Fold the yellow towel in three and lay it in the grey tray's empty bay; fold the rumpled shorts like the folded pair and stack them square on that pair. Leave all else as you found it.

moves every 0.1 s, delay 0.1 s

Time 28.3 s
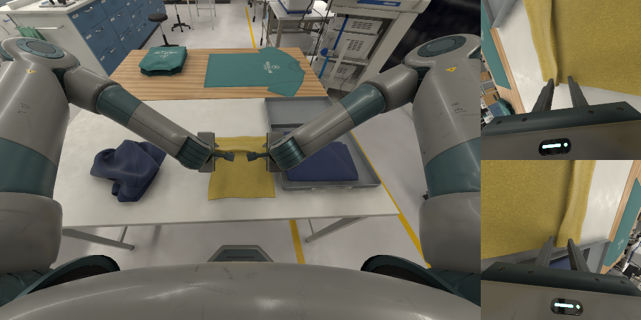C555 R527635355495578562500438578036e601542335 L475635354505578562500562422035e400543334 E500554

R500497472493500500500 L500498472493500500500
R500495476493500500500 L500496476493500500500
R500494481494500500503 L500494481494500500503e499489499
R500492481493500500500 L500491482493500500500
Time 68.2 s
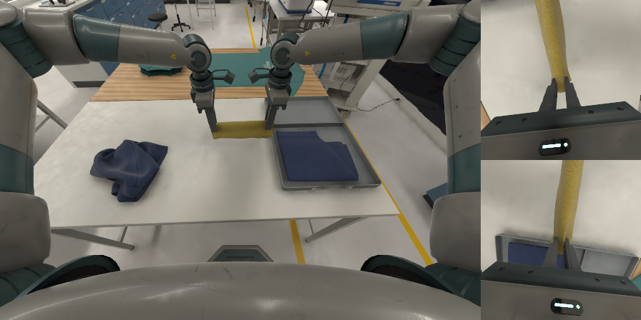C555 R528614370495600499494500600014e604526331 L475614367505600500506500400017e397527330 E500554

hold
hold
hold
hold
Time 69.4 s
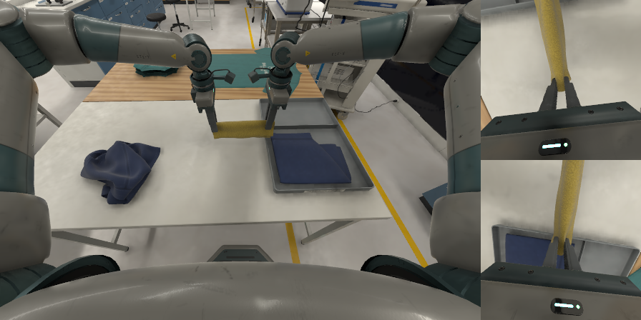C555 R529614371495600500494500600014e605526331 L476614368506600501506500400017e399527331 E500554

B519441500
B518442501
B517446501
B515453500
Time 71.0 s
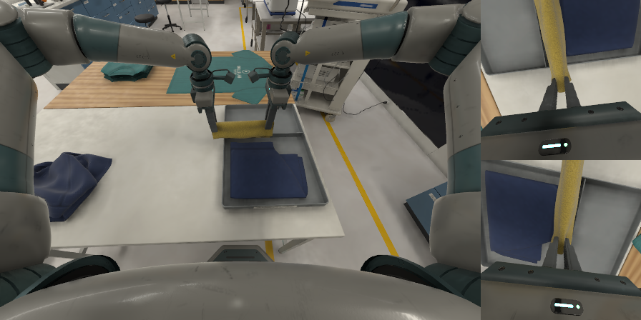C555 R528614370495600499494500600014e604526330 L475614367505600500506500400017e397527330 E500554

hold
hold
R500499499 L500499499
R501499499 L501499500
R503499502 L503499502
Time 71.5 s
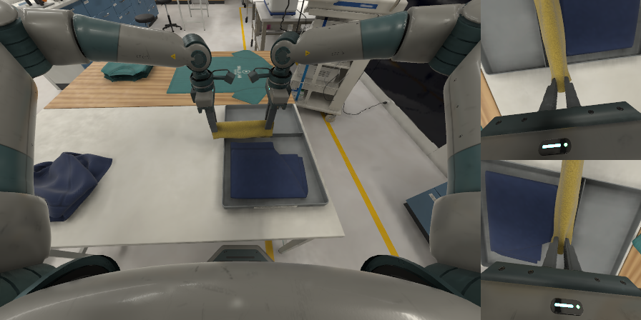C555 R528614370495600499494500600014e604526331 L475614367505600500506500400017e397527330 E500554

R507499506 L507499506
R512500512 L512499512
R517500518 L518499518
R523500525 L523499525
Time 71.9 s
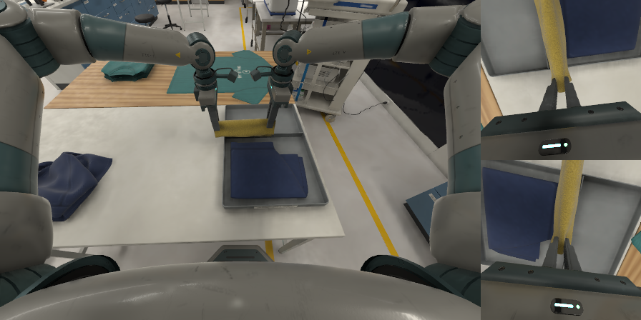C555 R530614373495600499494500600014e604527330 L478614370505600500506500400017e400527331 E500554

R526499529 L526500530
R526499532501501500500 L527500532
R525500532 L526500533501501500500
R524500532 L524500533
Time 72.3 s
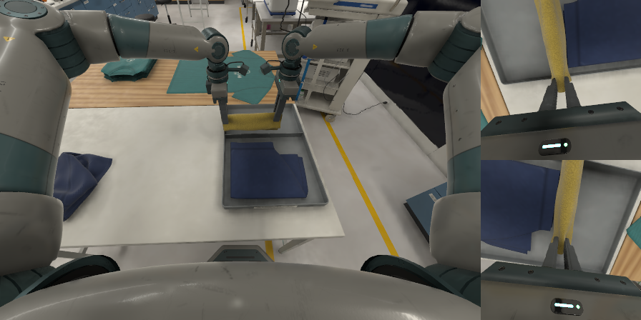C555 R539614385494600499494500600014e606530330 L487614382505600500505500400017e414530336 E500554

R522500531 L522500532
R520500531500501500500 L520500532
R518502531 L519502532
R515506530 L516506532
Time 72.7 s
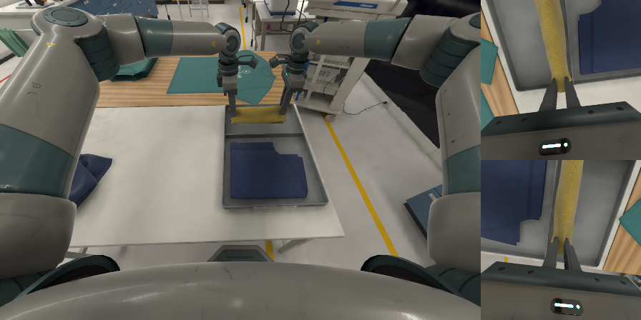C555 R546614395494600499495500600014e605532331 L494614392505600500505500400017e423533339 E500554

R513510529501501499500 L514510530501501500500
R510514525 L511514526
R508516520 L508517521
R505514514501501500500 L505515515
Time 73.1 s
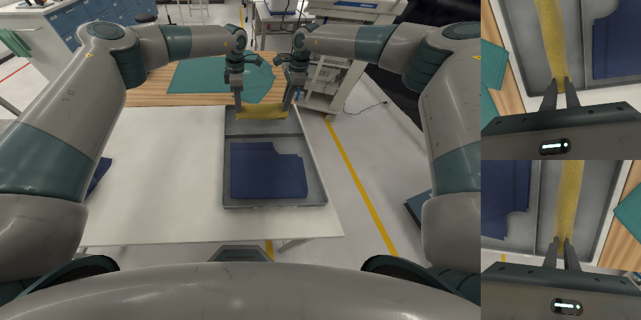C555 R550619404495600499495500600014e601537333 L499618402505600500504500400017e435539341 E500554

R503510509 L502511510
R501505504 L501505505
R500501501
hold
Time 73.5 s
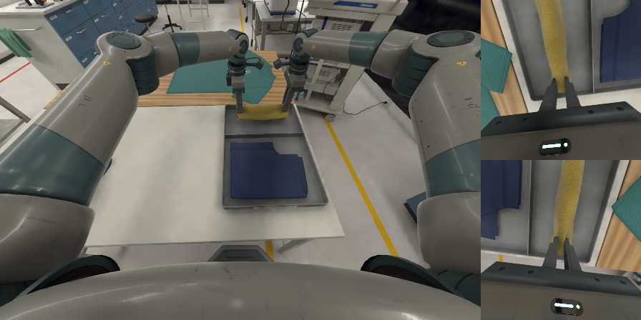C555 R552622408494600500496500600014e599540335 L500622406505600500504500400017e440543342 E500554

hold
L499499498500501500500
hold
hold
R498498498
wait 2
R499499499
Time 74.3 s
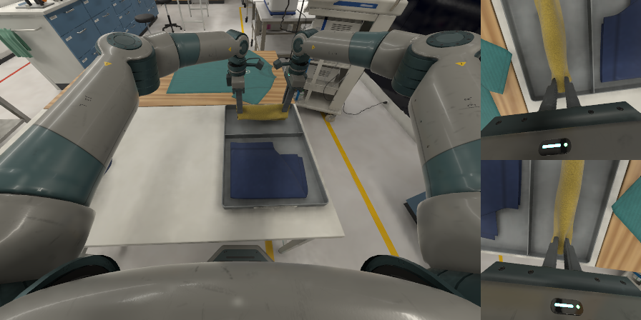C555 R551622408494600500496500600014e598540335 L500622406505600500503500400017e441543342 E500554

R500499499500501500500e493499503
Re494499502
hold
hold
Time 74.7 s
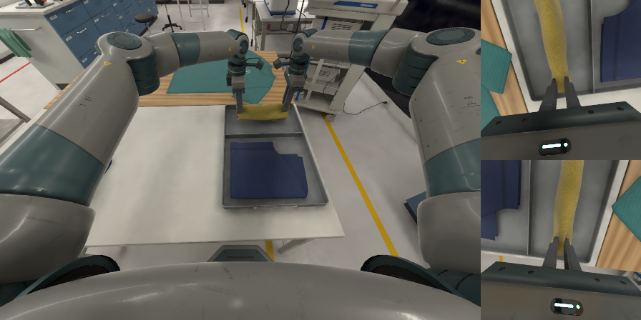C555 R552622408494600500496500600014e598539335 L500622406505600500503500400017e441543342 E500554

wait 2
R499500499 L499500499
R499501499 L499501499
R499504499 L499504499
R499506499 L499506499
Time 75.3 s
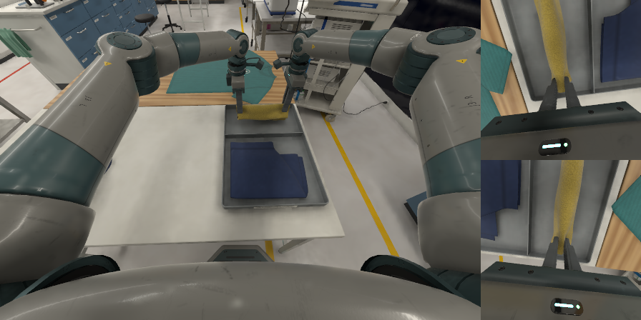C555 R552622408494600500497500600014e598539335 L500622406505600500503500400017e441543342 E500554

R499509499 L499509498
R499510499 L499511498
R499512498 L499512498
R499512498 L499512499
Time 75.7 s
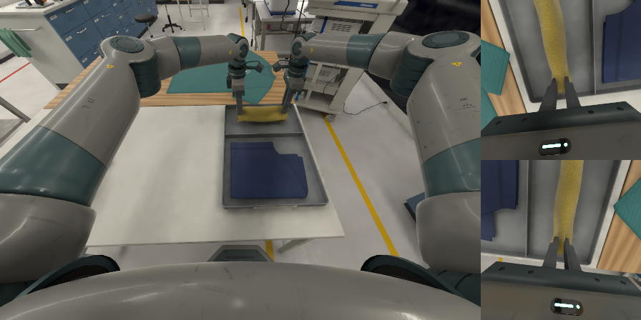C555 R551625408494600500497500600014e598541335 L500625406505600500503500400017e441545342 E500554

R499513498 L499512499
R499512499 L499513498
R499512499 L499513498
R499512499 L499512498
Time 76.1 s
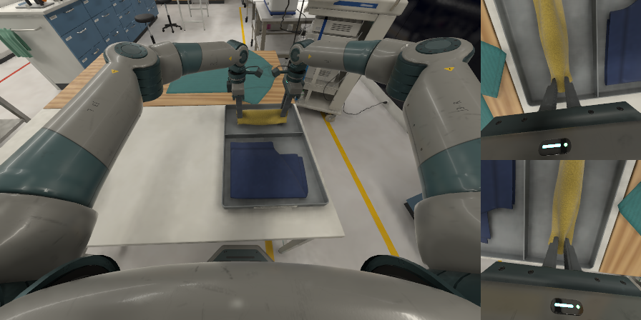C555 R551630408494600500497500600014e597543336 L500630406505600500503500400017e441548342 E500554

R499511499 L499511499
R500509499 L499509499
R500506499500500499500 L499507499
R500504499 L499504499
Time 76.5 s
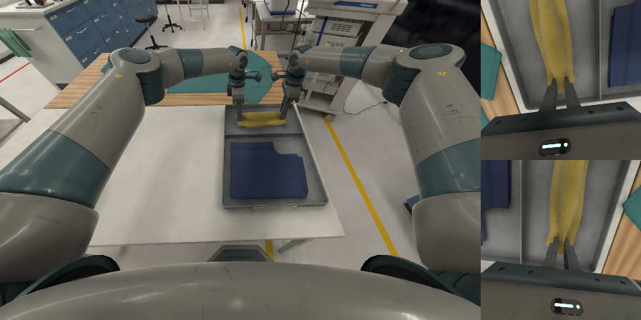C555 R551634408494600500497500600014e597546336 L500634406505600500503500400017e442550342 E500554

hold
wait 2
R499500498
hold
L499500498
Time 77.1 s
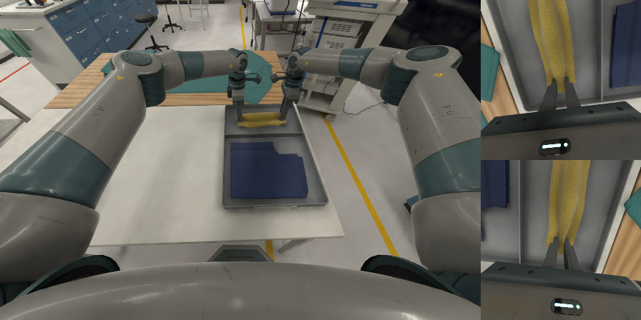C555 R551635408495600500496500600014e596546336 L500636406505600500503500400017e442551342 E500554

hold
R499499499500500500510 L499501498500500500510
L499500499500500500507
hold
L500498499500500500497
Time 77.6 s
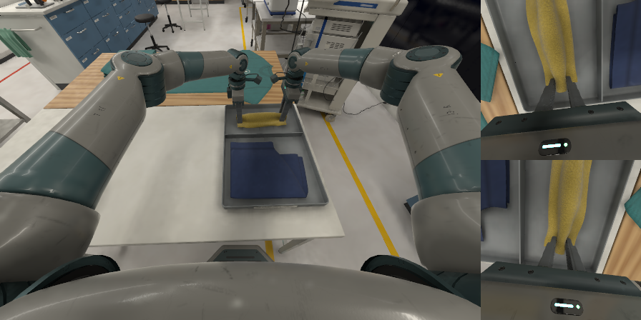C555 R551636408495600500496500600024e596547336 L500636406505600500503500400025e442551342 E500554

hold
R500499499
R500500499500500500507 L499498498500500500508
L499499498
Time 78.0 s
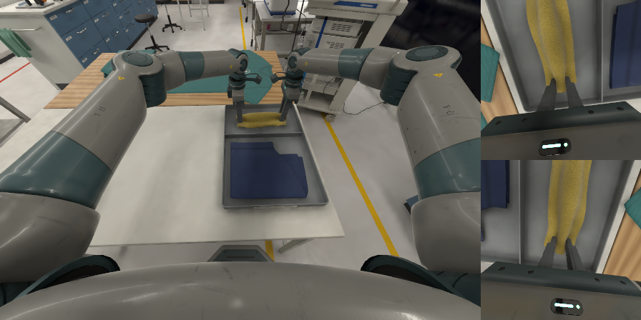C555 R551635408495600500496500600029e596547336 L500636406505600500503500400026e442551342 E500554

R499499498500500500506 L499500498500500500507
R499499498 L499500499
R499499498500500500507 L499499499501500500506
L499499499
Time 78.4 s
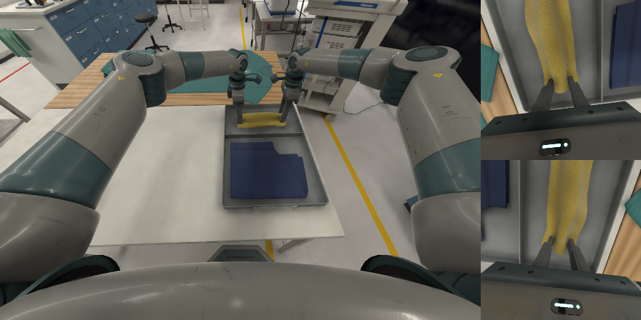C555 R551636408495600500496500600044e596547336 L500636406505600500503500400044e442551342 E500554

R499500499500500500507 L499499499500500500507
L499500498
R499500499500500500506 L500500498500500499507
hold
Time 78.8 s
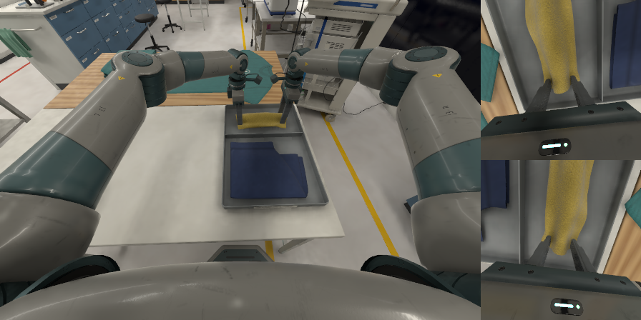C555 R551636408495600499496500600057e596547336 L500636406505600500503500400058e442551342 E500554

R500499499500500500507 L499499499500500500506
L499499499500500500500
R500499499500500500507 L499500498500500500507
R499500498 L499500498
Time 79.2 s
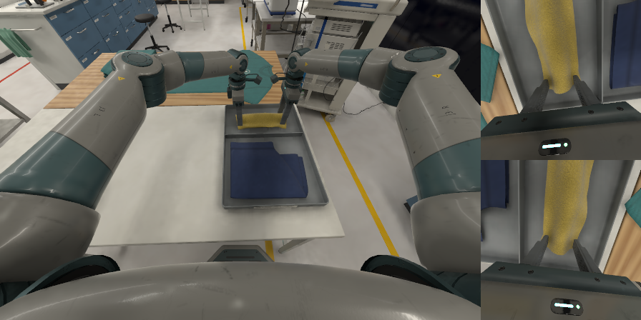C555 R551636408495600499496500600064e596547336 L500636406505600500503500400064e442552342 E500554

R499500498500500500506 L499500498500500500507
R499500498
R499500499501500500507 L500500499500500500506
R499501499
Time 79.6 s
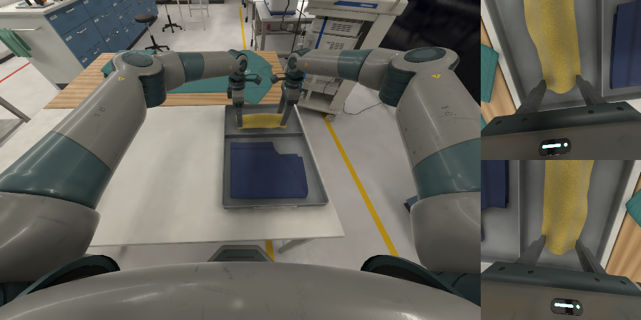C555 R551636408495600499496501600084e596547336 L500637406505600500503500400084e442552342 E500554

L499500499
hold
hold
hold
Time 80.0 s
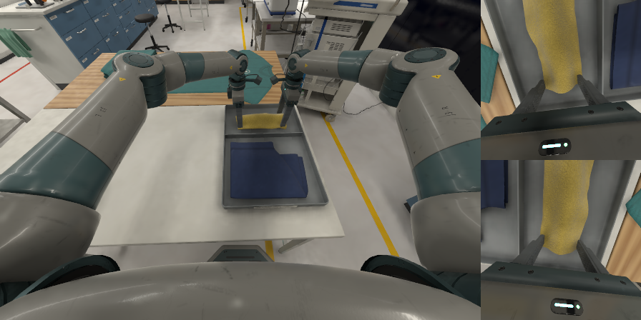C555 R551637408495600500496500600084e596547336 L500637406505600500503500400084e442552342 E500554

hold
R500496499500500499497 L499496498
R500493498 L499493498501500500496
R499489498500500500496 L499490498
R499488497 L499489497501500500496
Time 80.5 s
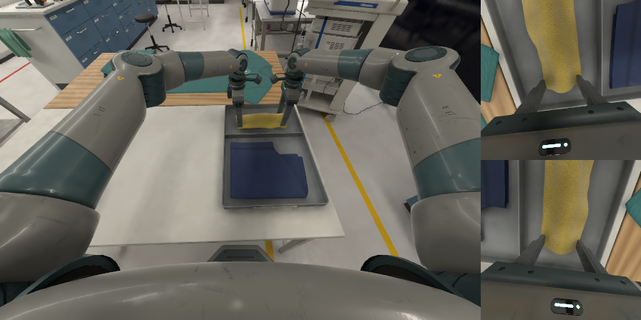C555 R551636408495600500496500600077e596547336 L500635406505600500503500400080e441551342 E500554

R500492496500500500496 L500493495
R500498494 L500499493500500500496
R500505495500500500496 L499505494
R499508497 L499509496500500499496
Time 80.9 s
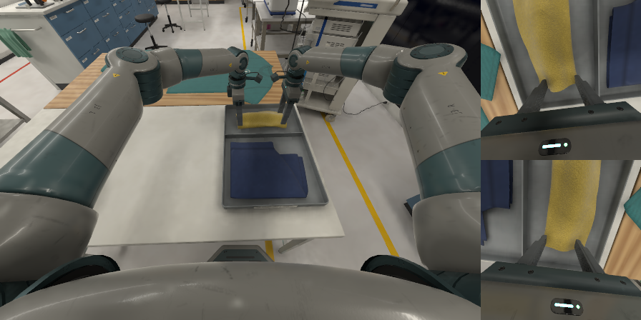C555 R551634407495600500496500600069e597546336 L500634405505600501503501400072e440550342 E500554

R499509498500500500496 L499509498
R499507499 L499507499500500500496
R499504498500500500496
L499501498500500500497
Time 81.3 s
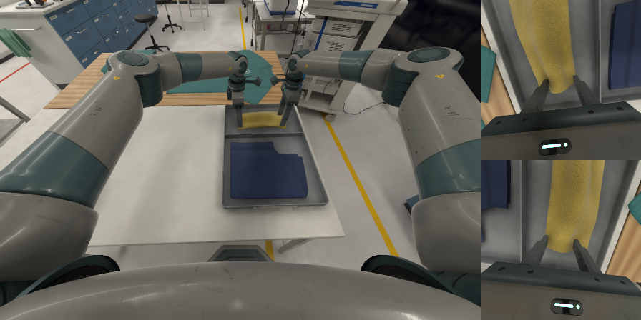C555 R551637407495600500496500600062e598547336 L500637405505600501503500400064e440551342 E500554

R500500498
hold
hold
hold
hold
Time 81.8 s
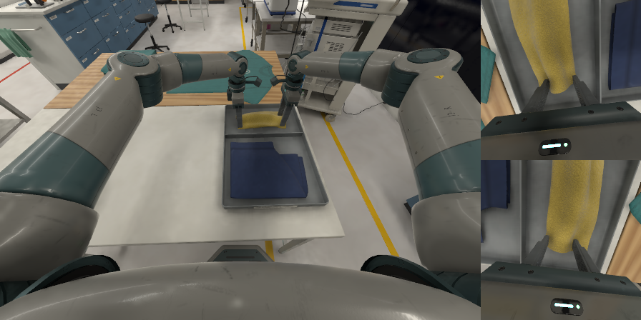C555 R551637407495600500496500600061e598548336 L500638405505600501503501400061e440552342 E500554

R499500499 L500500499
R499501499 L499501499
hold
L499501499
R500501499
L500501498
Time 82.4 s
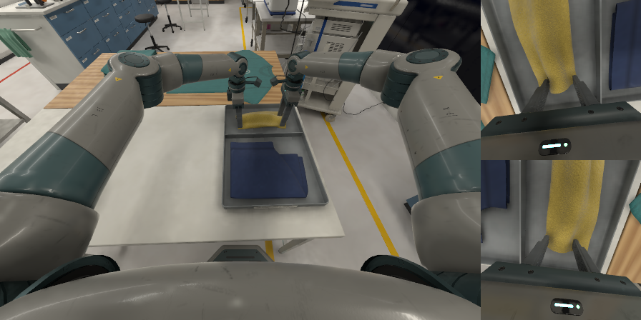C555 R551638407495600500496500600061e597548336 L500638405505600501503501400061e440552342 E500554

hold
R499501498 L500501498
L499501499
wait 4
R500501499500500500505 L499501499500500500507
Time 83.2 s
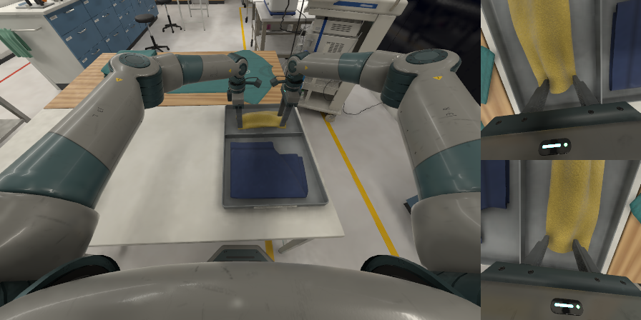C555 R551638407495600500496500600062e597548336 L500638405505600501503501400061e440552342 E500554

hold
R500501498
L499501499
R499501498500500499505 L499502499500500500507
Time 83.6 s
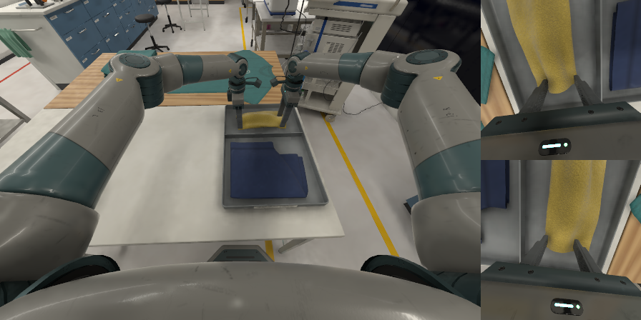C555 R551638407495600500496500600066e598548336 L500639405506600501503501400068e440552342 E500554

hold
R499501498499500500504 L499501499500500500506
R500501498499500500500 L499501499
R500501498499500500505 L499502499499500500507
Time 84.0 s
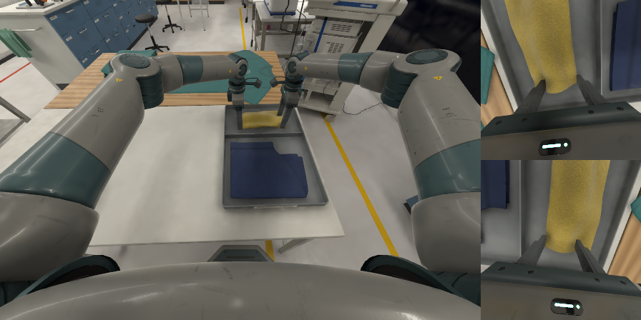C555 R551639407495600500496500600075e598548336 L500639405506600501503501400080e440552342 E500554

R500502498
R500501498500500500504 L499502499500500500506
hold
R500501498500500500504 L499501499500500500506
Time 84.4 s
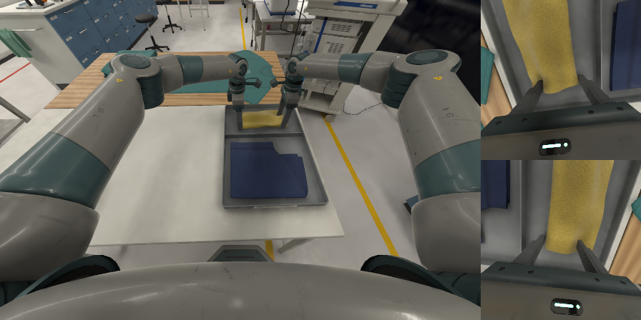C555 R551639406495600500496500600084e598548336 L500639405506600502503501400093e440553343 E500554

R500502497
R500501497499501500505 L499501499499499500507
L499502499
R499501498499500499504 L499502499499500500506
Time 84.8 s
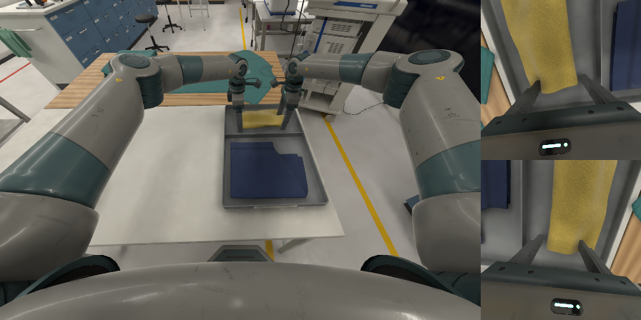C555 R551639406495600500497500600093e599548336 L500639405506600501504501400106e440553342 E500554

hold
R499502498
hold
hold
hold
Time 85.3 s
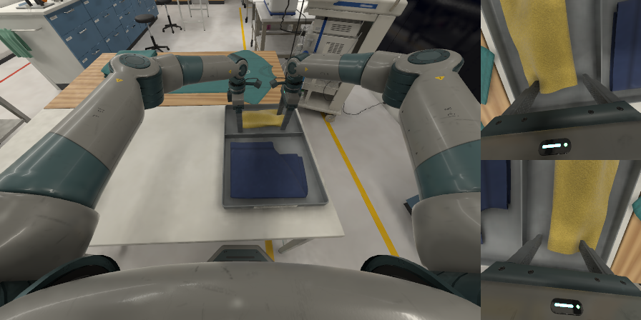C555 R551639406495600500497499600097e598548336 L500639405506600501503501400112e440553343 E500554

R500500498 L499499499
R500497498 L499497499
R500494498 L499494499
R500491499499500501500 L499491499
R499488500 L499488500499499501500
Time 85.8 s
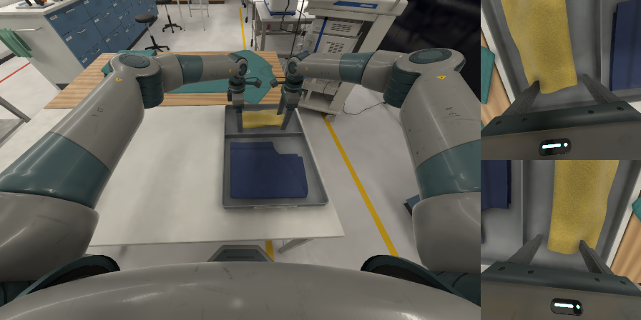C555 R551638405495600500496500600097e599547335 L500638405506600501503501400112e440552342 E500554

R499487502499500501496 L499487501499499501496
R499489505 L500489505
R499493509 L499493509499500500496
R499496512 L499496512
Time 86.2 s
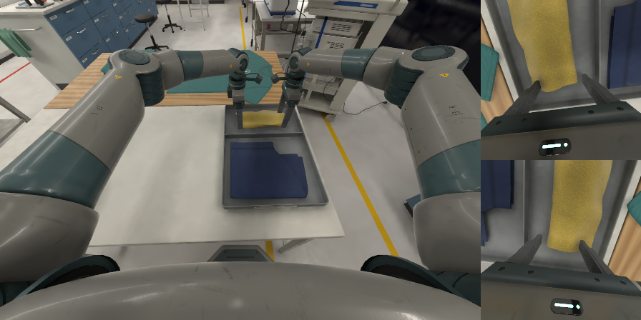C555 R551634407494600499496501600097e597546336 L500634406505600500504500400104e443551342 E500554

R500499512 L499498512500500500496
R500502509501500499496 L499501508
R499505504501500499496 L500505503501500500496
R499508500501500500496 L499509500
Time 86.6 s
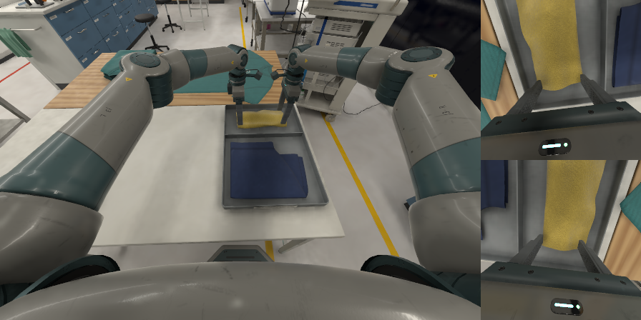C555 R551634410494600499496501600091e594548337 L500634410505600499504499400100e447552342 E500554

R499510499500500500496 L499511499500500500496
R500509499500500500496 L499510499
R500507499500500500496 L499507499500500500496
R500504499500500500496
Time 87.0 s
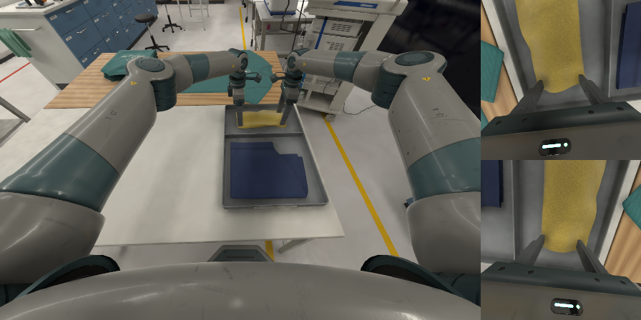C555 R551638411494600499496501600081e593550337 L500638410505600499504499400088e448555342 E500554

R499502498500500500496 L499501498501500500496
R499501499500500500496
R499501499500500499496 L499501499500500500496
R500501499500500499496
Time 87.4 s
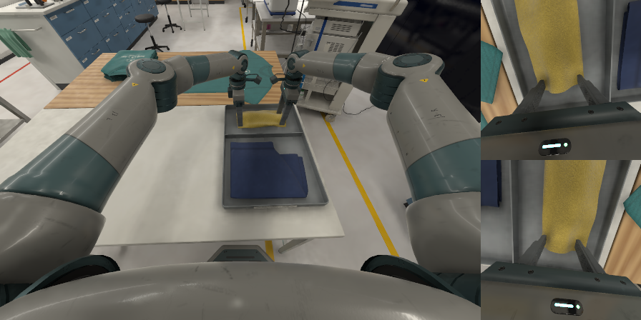C555 R551639411494600499496501600075e593550338 L500639411505600500504499400084e448555342 E500554

R500501498500500500496 L499500498500500500496
R500500498500500500496 L499500498
R500500498500500500497
hold
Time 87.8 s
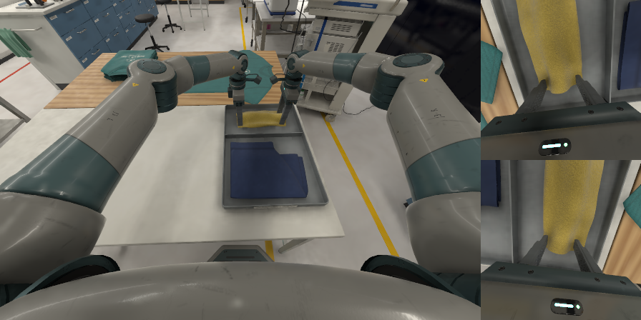C555 R551639411494600499496500600066e593550338 L500639411505600499504499400076e448555342 E500554

hold
R499501498
R499502498 L499501499
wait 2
R500502498 L499502498
R500503498
hold
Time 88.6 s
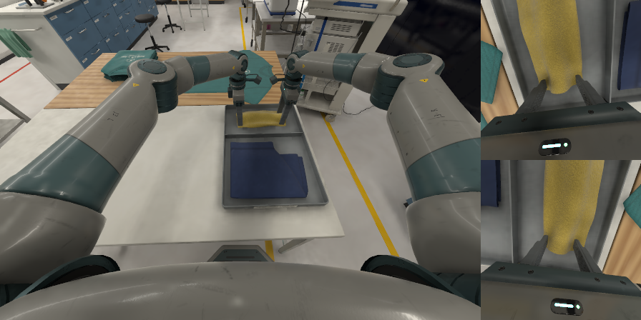C555 R551639412494600500496500600066e593550338 L500639411505600499504499400076e448555342 E500554

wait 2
R499502498499500500506 L499502498500500500506
R499503497
R499503495499500500505 L499502496500500500508
L499501495
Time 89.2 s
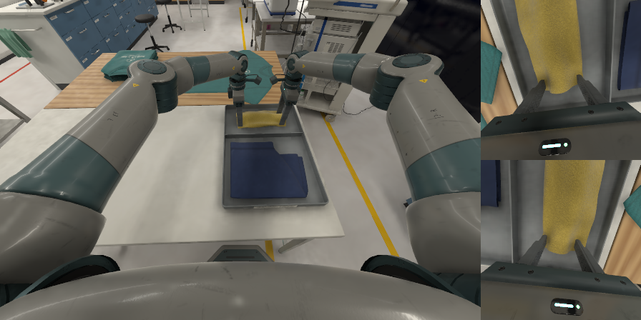C555 R551639412494600499496500600072e593551338 L500639411505600499504499400082e448556342 E500554

R500502494500500500505 L499501495500500500505
R500502493 L500502495
R500503493499500499505 L500502495500500500505
R500503494 L499502494
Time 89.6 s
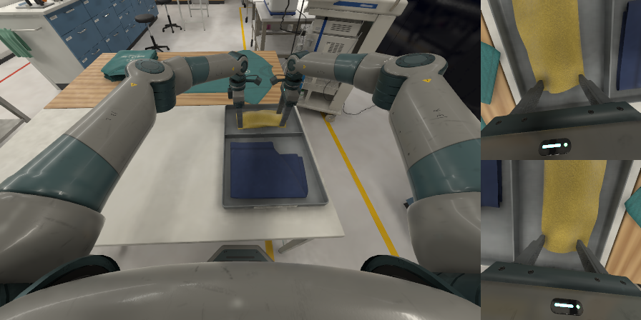C555 R551639410494600500496500600082e595550337 L500639410505600499504499400091e447555342 E500554

R500503494499500500505 L499501495500500500505
R499503493 L499502495
R499502493499500500504 L499502495500500500505
R499502494 L499502495
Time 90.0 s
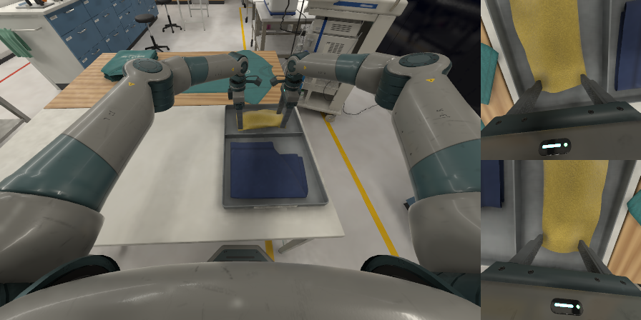C555 R551639409494600500496500600096e596550337 L500639408505600499504499400105e446555342 E500554

R500503494 L499502495
hold
hold
hold
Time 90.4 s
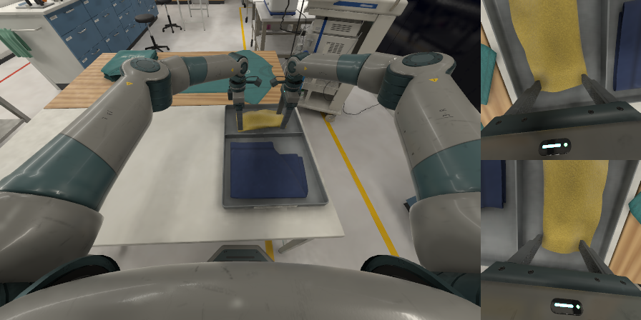C555 R551639408494600500496499600096e597549336 L500639407505600499504499400105e445555342 E500554

R500502497
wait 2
R500501497 L499500498
R500498497 L499497498501501500500
R500493497 L499492498
R500488497 L499486499
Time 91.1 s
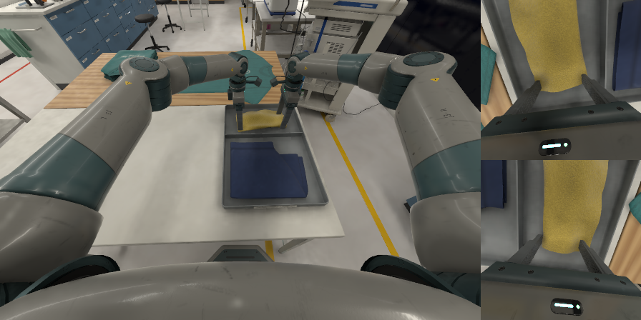C555 R551639408494600500496500600096e597549336 L500639407505600499504499400106e444554342 E500554

R500481498 L499479498501500499500
R499475498 L498474498501500499500
R498471497 L496471497
R495470496 L494470495501500500500
